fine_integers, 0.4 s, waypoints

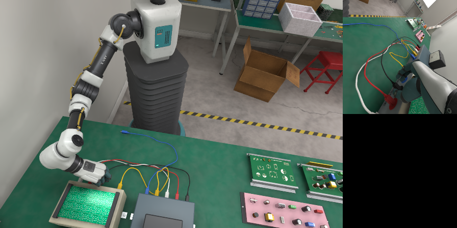R 490 -465 90, 9 -10 -99, 41 91 -5, 29, tips 15 25 124, 24 69 126, 7 69 125, -10 40 66, -21 39 60. Base. Camera 822 -353 870, -53 32 -78, 43 90 8
49025,-46465,9042,6291,29624,-1139,2868,1521,2484,12447,2396,6854,12556,657,6851,12545,-971,4000,6605,-2147,3886,5963,0,0,0

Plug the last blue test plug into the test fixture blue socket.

46866,-44252,10263,10619,28190,-1469,2870,1531,2436,12455,2410,6929,12558,659,6844,12548,-974,3982,6527,-2116,3877,5909,0,0,1
